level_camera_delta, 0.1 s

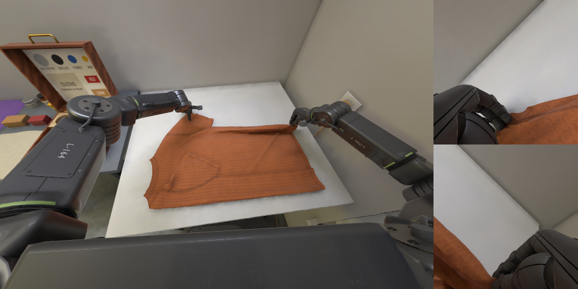R 353 505 452, -1 100 9, -13 -9 99, 0, tips 13 35 106, 18 46 107, 3 42 106, -11 38 102, -23 39 92. L -143 558 557, 0 100 0, 9 0 -100, 40, tips 12 -13 105, 18 -66 105, 3 -66 105, -11 -66 102, -23 -68 91. Base. Head -3 56. Camera 1354, 0 83 55, 100 0 0

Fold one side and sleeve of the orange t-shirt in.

R500500500500500500501t506545470i496472485m502487492r500500500l500501500 L500503499500500500501t499500500i500500500m500500500r500501500l500500500 B500500500
